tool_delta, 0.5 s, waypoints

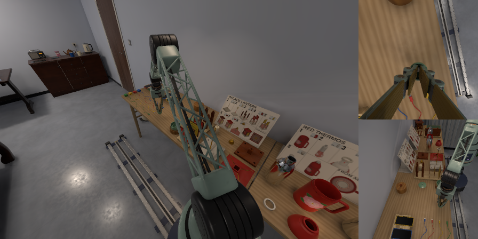R -199 729 1017, 0 100 1, -94 0 -33, 17. Camera 825, 0 64 77, 100 0 0

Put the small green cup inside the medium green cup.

R596461446499501506499
